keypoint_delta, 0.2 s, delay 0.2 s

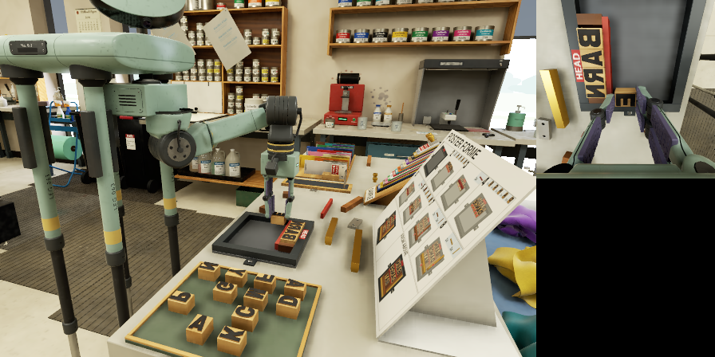R 33 317 774, 0 100 0, -95 0 31, 33. Base. Camera 365, 0 29 96, 100 -2 0

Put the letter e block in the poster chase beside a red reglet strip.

R500512503496500501506500498 B500500500
